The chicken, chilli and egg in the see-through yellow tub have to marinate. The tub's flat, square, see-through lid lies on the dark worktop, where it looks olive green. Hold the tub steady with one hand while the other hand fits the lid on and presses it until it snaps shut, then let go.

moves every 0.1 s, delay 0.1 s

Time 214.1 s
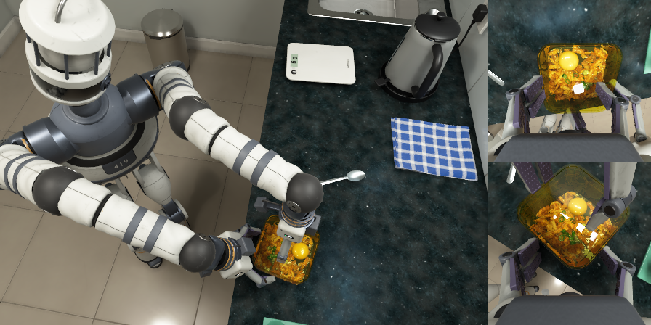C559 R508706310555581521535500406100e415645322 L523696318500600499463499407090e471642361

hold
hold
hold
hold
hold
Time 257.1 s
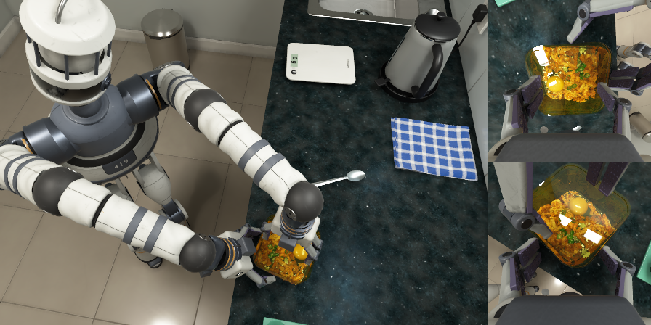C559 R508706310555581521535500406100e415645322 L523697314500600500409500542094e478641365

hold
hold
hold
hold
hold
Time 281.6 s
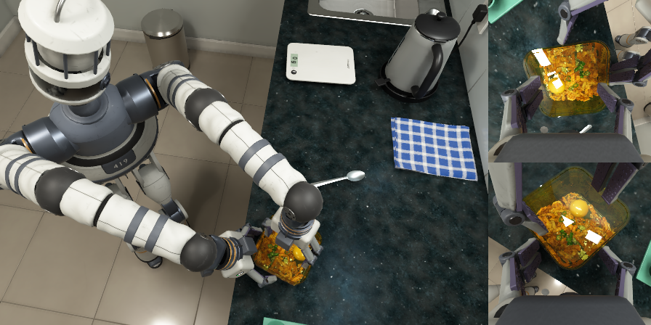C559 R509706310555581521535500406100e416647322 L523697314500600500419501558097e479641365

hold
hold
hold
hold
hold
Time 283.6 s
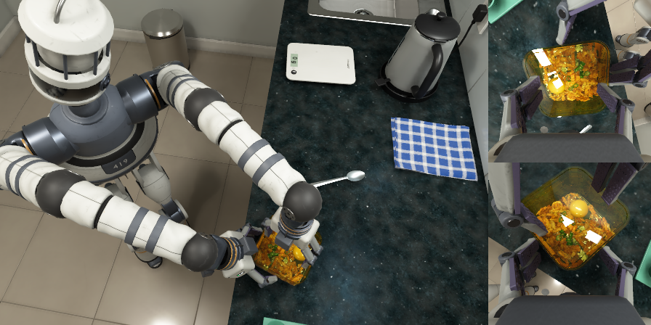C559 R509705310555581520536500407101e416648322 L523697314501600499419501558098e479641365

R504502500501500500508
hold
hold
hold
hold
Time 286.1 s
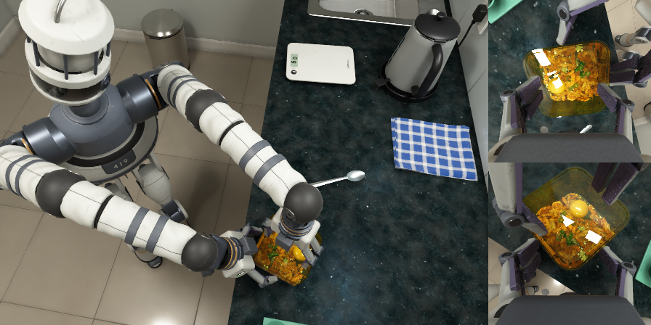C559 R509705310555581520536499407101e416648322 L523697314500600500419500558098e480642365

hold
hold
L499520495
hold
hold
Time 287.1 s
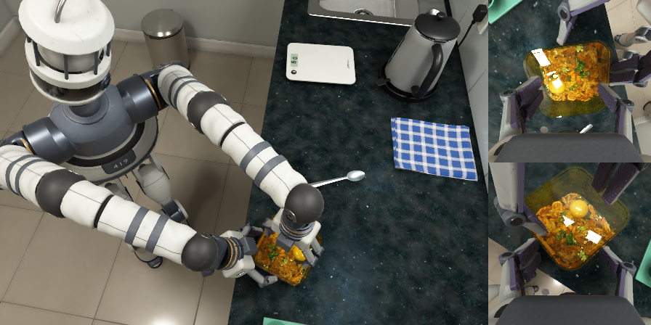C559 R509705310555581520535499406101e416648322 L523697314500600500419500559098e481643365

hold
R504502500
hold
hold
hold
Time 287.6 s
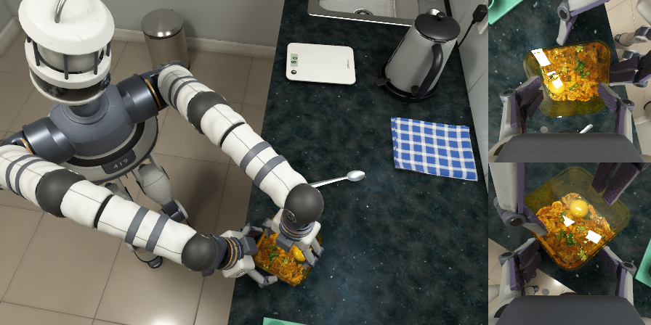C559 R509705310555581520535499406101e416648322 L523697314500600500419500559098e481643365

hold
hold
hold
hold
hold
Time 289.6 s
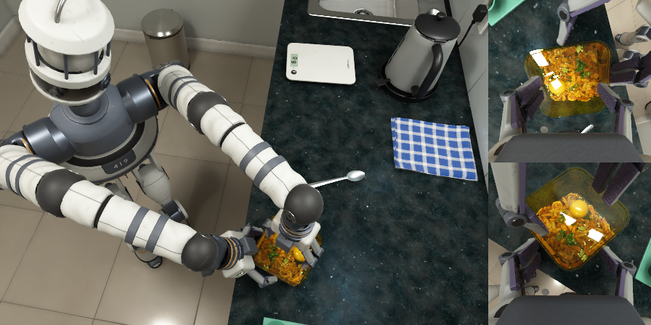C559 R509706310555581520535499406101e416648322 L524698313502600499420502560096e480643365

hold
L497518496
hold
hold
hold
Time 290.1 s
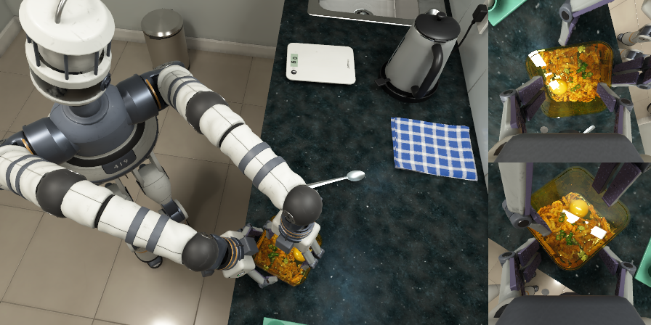C559 R509706310554582520535499406101e416648322 L524698313502600499420502560096e480643365

hold
hold
hold
hold
hold
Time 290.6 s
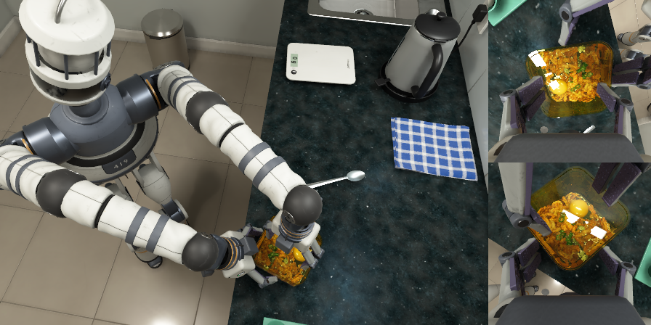C559 R509706310554582520535499406101e416648322 L524698313502600499420502560096e480643365

hold
hold
hold
hold
hold
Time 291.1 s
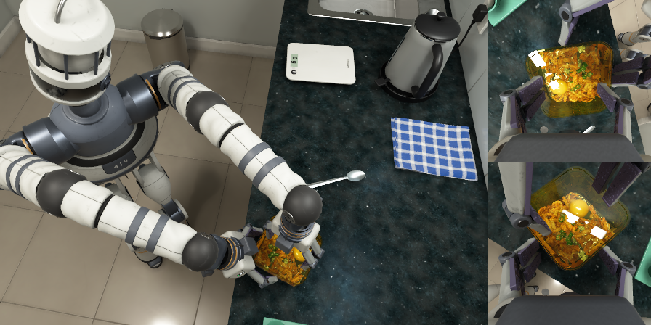C559 R509706310554582520535499406101e416648322 L524698313502600499420502560096e480643365

hold
hold
hold
hold
hold
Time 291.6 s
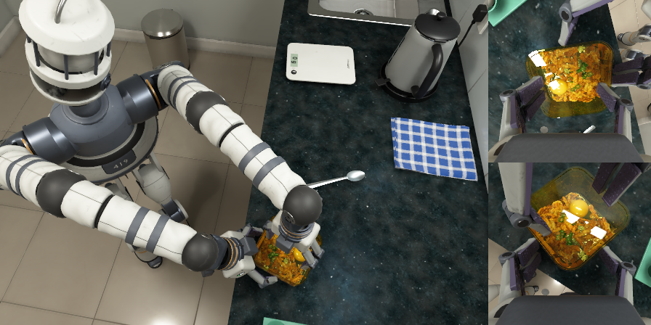C559 R509706310554581520535499406101e416648322 L524698313502600499420502560096e480643365

hold
hold
hold
hold
hold
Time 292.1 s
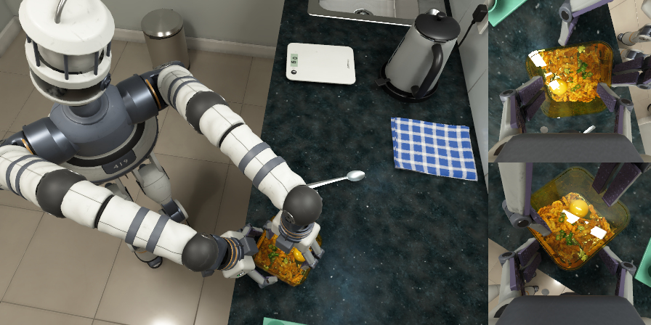C559 R509706310554581520535499406101e416648322 L524698313502600499420502560096e480643365

hold
hold
hold
hold
hold
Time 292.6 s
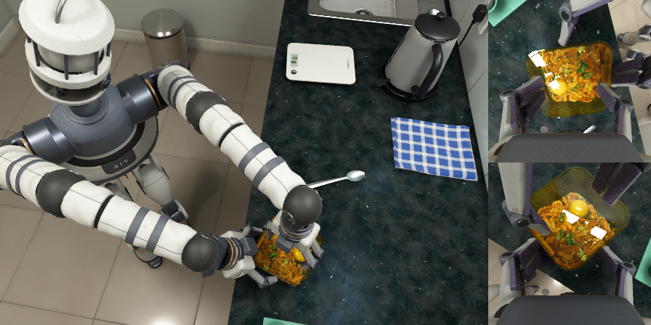C559 R509706310554581520535500406101e416648322 L524698313502600499420502560096e480643365

hold
hold
hold
hold
hold
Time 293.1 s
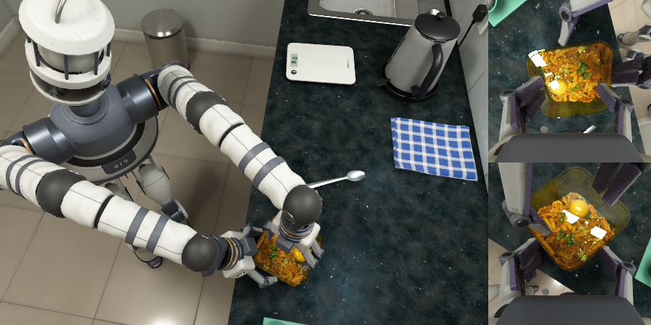C559 R509706310554581520535500406101e416648322 L524698313502600499420502560096e480643365

hold
hold
hold
hold
hold
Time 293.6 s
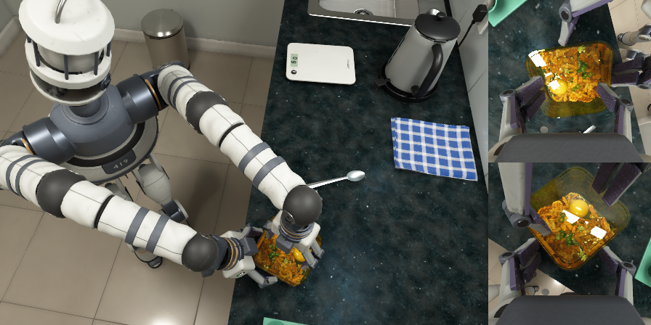C559 R509706310554581520535500406101e416648322 L524698313502600499420502560096e480643365

hold
hold
hold
hold
hold
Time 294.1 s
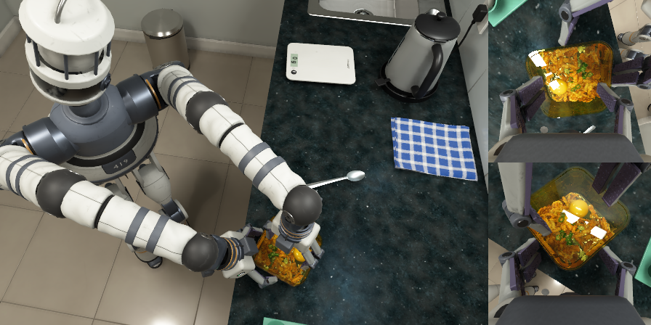C559 R509706310554581520535500406101e416648322 L524698313502600499420502560096e480643365

hold
hold
hold
hold
hold
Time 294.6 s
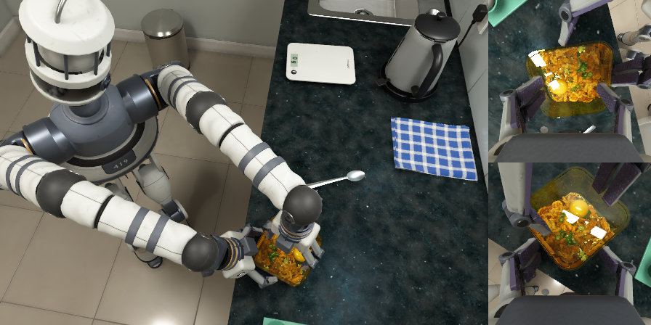C559 R509706310554581520535500406101e416648322 L524698313502600499420502560096e480643365

hold
hold
hold
hold
hold
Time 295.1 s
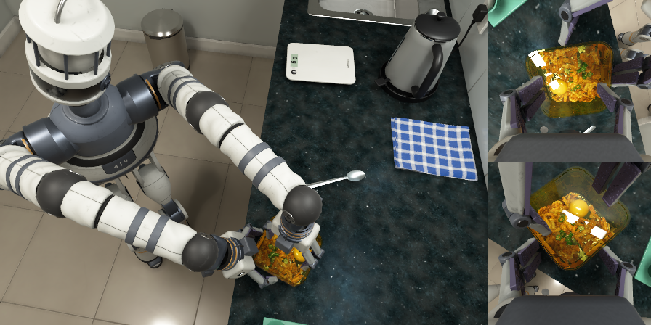C559 R509706310554581520535500406101e416648322 L524698313502600499420502560096e480643365

hold
hold
hold
hold
hold
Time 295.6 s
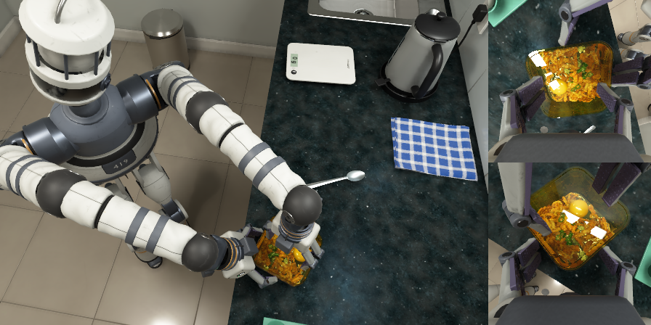C559 R509706310554581520535500406101e416648322 L524698313502600499420502560096e480643365

hold
hold
hold
hold
hold
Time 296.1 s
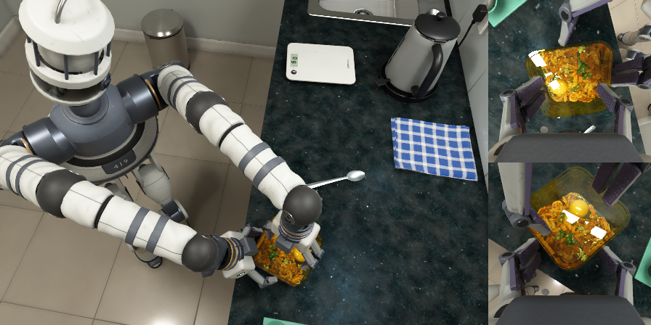C559 R509706310554581520535500406101e416648322 L524698313502600499420502560096e480643365

hold
hold
hold
hold
hold
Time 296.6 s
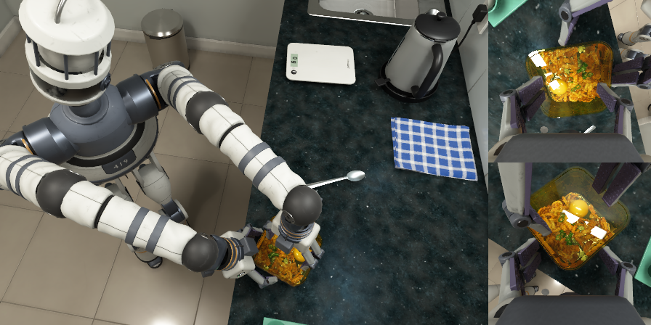C559 R509706310554581520535500406101e416648322 L524698313502600499420502560096e480643365

hold
hold
hold
hold
hold
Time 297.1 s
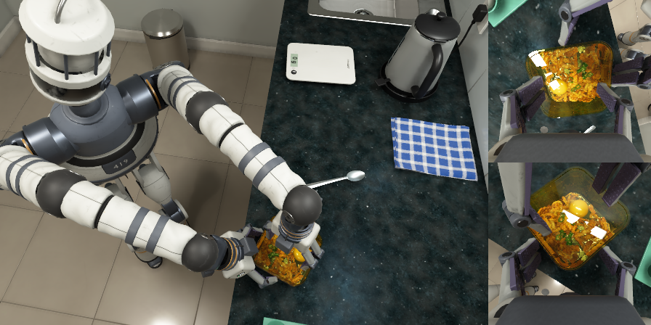C559 R509706310554581520535500406101e416648322 L524698313502600499420502560096e480643365

hold
hold
hold
hold
hold
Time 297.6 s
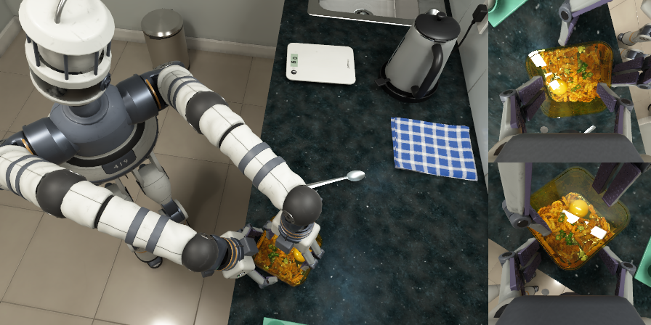C559 R509706310554581520535500406101e416648322 L524698313502600499420502560096e480643365

hold
hold
hold
hold
hold
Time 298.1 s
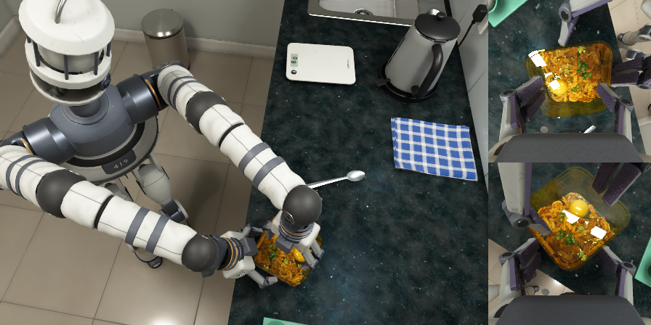C559 R509706310554581520535500406101e416648322 L524698313502600499420502560096e480643365

hold
hold
hold
hold
hold
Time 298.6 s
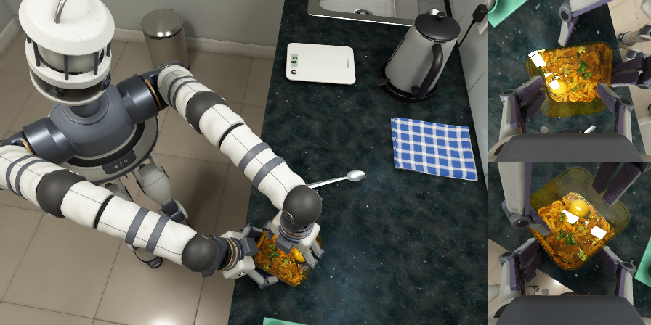C559 R509706310555581520535500406101e416648322 L524698313502600499420502560096e480643365

hold
hold
hold
hold
hold
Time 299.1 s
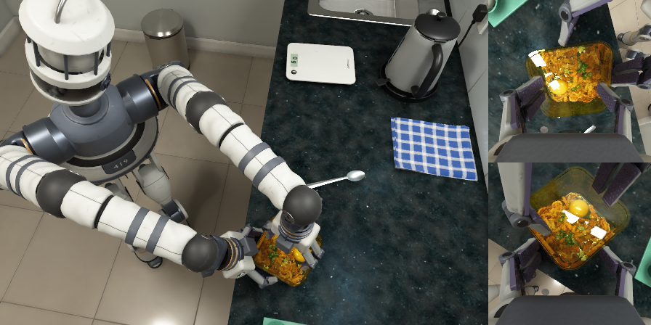C559 R509706310554581520535500406101e416648322 L524698313502600499420502560096e480643365

hold
hold
hold
hold
hold
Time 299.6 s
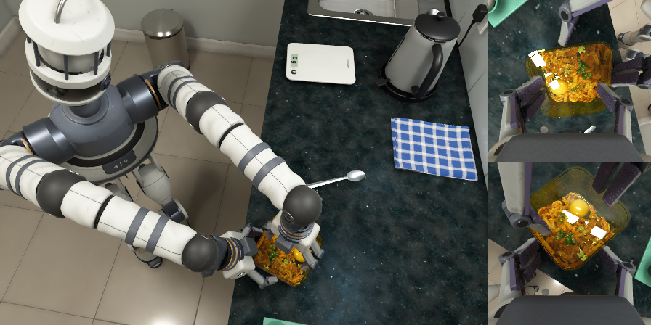C559 R509706310555581520535500406101e416648322 L524698313502600499420502560096e480643365

hold
hold
hold
hold
hold
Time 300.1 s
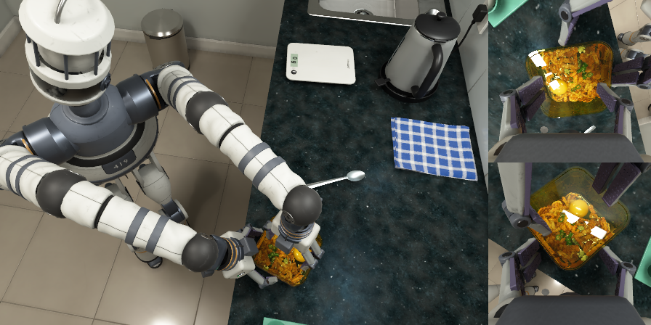C559 R509706310555581520535500406101e416648322 L524698313502600499420502560096e480643365

hold
hold
hold
hold
hold
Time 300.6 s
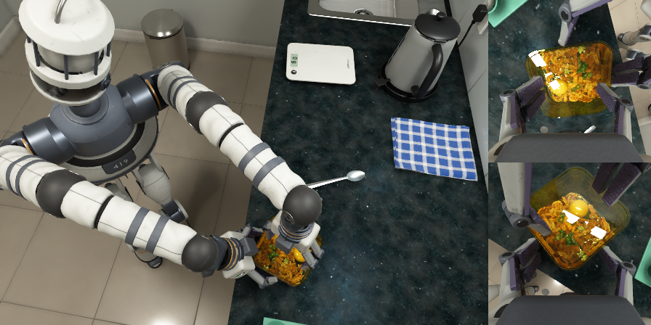C559 R509706310555581520535500406101e416648322 L524698313502600499420502560096e480643365

hold
hold
hold
hold
hold
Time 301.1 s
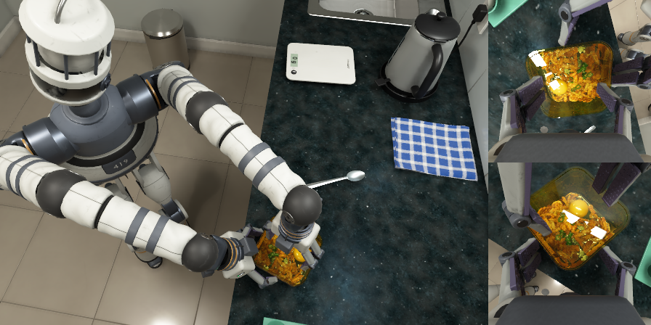C559 R509706310555581520535500406101e416648322 L524698313502600499420502560096e480643365

hold
hold
hold
hold
hold
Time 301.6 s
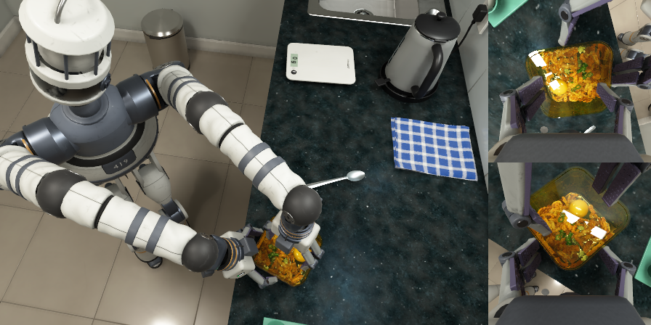C559 R509706310555581520535500406101e416648322 L524698313502600499420502560096e480643365

hold
hold
hold
hold
hold
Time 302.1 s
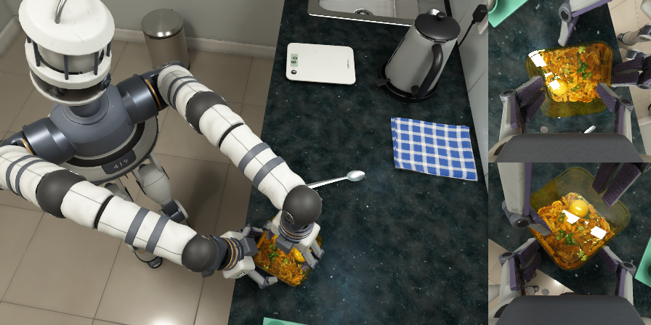C559 R509706310555581520535500406101e416648322 L524698313502600499420502560096e480643365

hold
hold
hold
hold
hold
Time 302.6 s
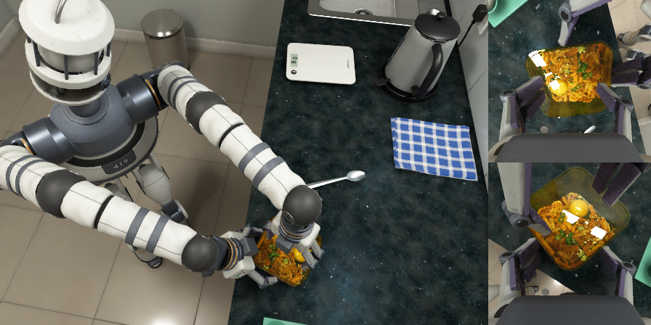C559 R509706310555581520535500406101e416648322 L524698313502600499420502560096e480643365

hold
hold
hold
hold
hold
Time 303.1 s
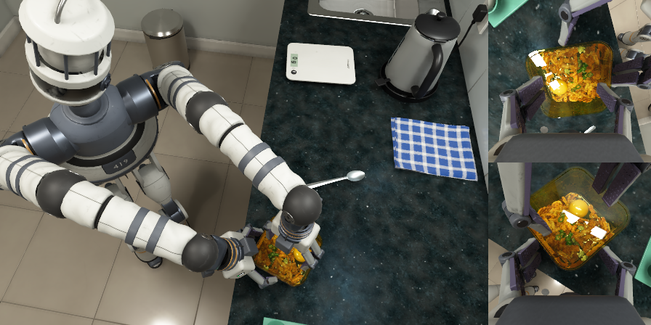C559 R509706310555581520535500406101e416648322 L524698313502600499420502560096e480643365

hold
hold
hold
hold
hold
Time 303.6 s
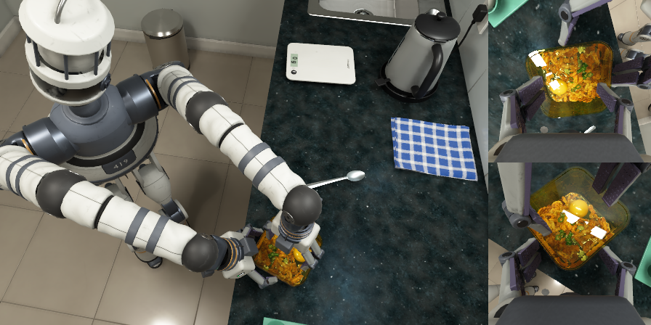C559 R509706310555581520535500406101e416648322 L524698313502600499420502560096e480643365

hold
hold
hold
hold
hold
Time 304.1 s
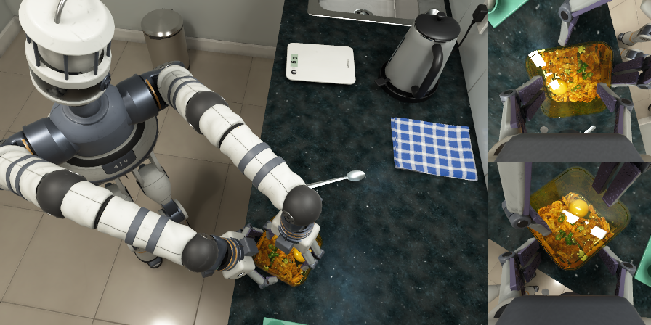C559 R509706310555581520535500406101e416648322 L524698313502600499420502560096e480643365

hold
hold
hold
hold
hold
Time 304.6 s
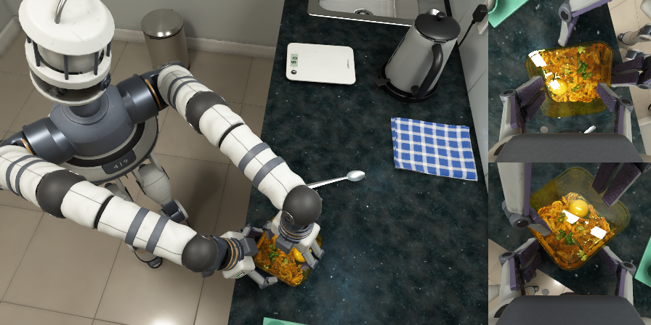C559 R509706310555581520535500406101e416648322 L524698313502600499420502560096e480643365

hold
hold
hold
hold
hold
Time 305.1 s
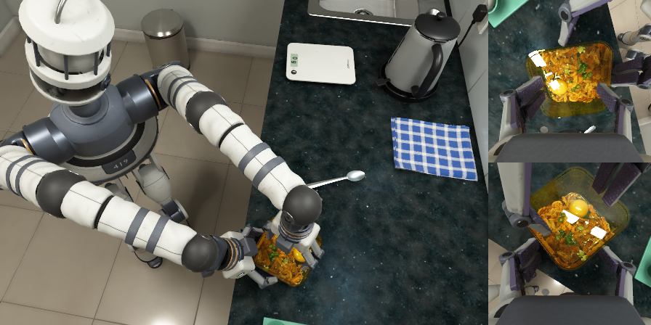C559 R509706310555581520535500406101e416648322 L524698313502600499420502560096e480643365

hold
hold
hold
hold
hold
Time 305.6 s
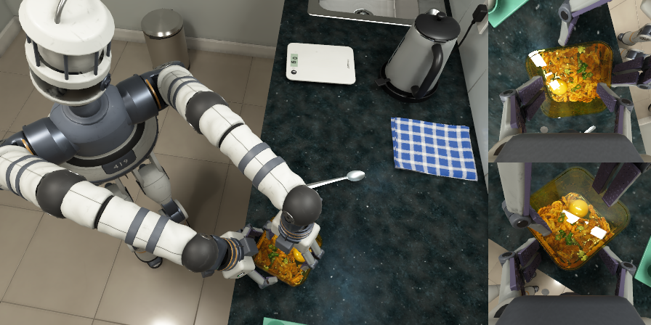C559 R509706310555581520535500406101e416648322 L524698313502600499420502560096e480643365

hold
hold
hold
hold
hold
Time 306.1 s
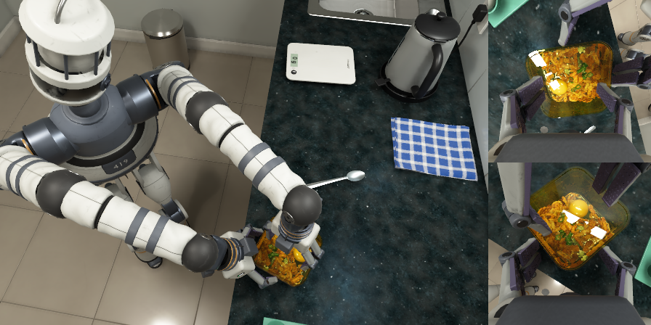C559 R509706310555581520535500406101e416648322 L524698313502600499420502560096e480643365

hold
hold
hold
hold
hold
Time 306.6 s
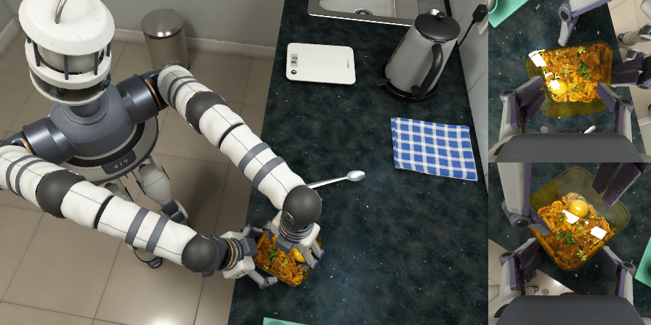C559 R509706310555581520535500406101e416648322 L524698313502600499420502560096e480643365

hold
L497517497502501504510
R503501502 L498513498502499504500
L498509499501497503500
R502501501 L498509500501497503500
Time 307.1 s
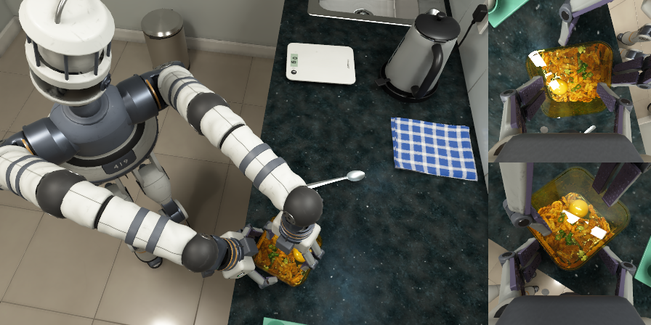C559 R509705310555581520535500406101e416647322 L524698313501600500420501559094e480643365

L498509500501498502503
L500505500501499502490
R501502501
hold
R500500500500500500500 L500500500500500500500
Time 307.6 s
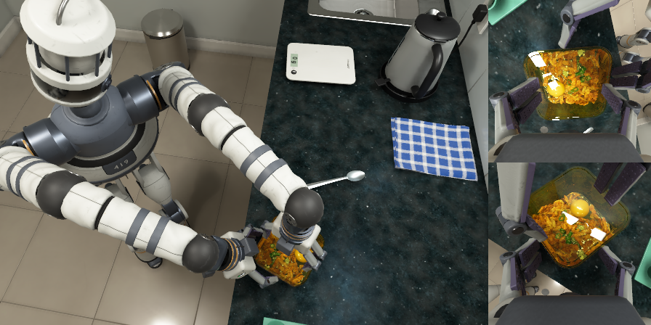C559 R509705310555581521535500406099e416648322 L523699313500600500418500557107e480644365

hold
hold
hold
hold
hold
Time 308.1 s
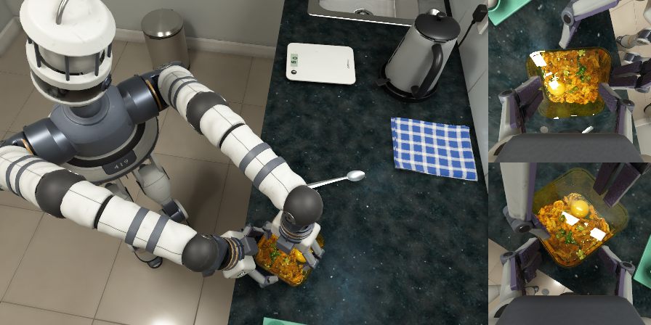C559 R509705310555581520535500406099e415647322 L523698313501600499418501557099e480643365

hold
hold
hold
hold
hold
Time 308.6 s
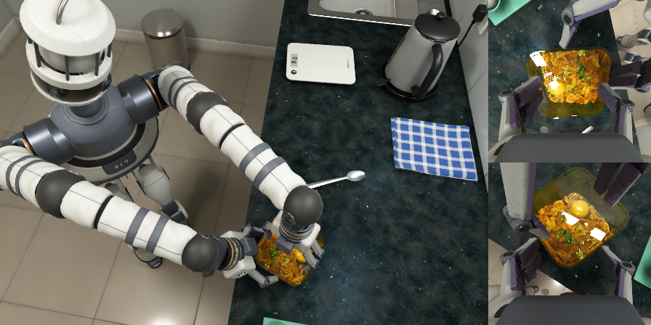C559 R509705310555581520535500406099e416647322 L523698313501600499418501557099e480643365

hold
hold
L500504500
hold
hold
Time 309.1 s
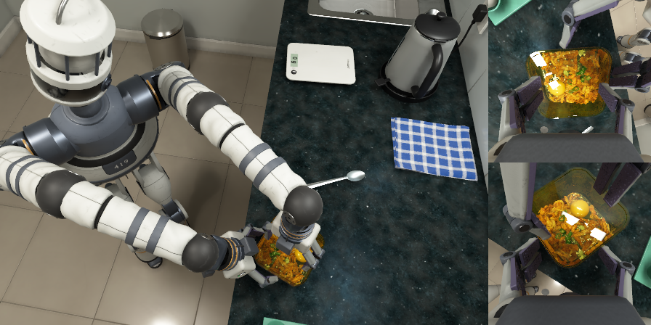C559 R509705310555581521535500406099e416647322 L523698313501600499418501557099e480643365

hold
hold
hold
hold
hold
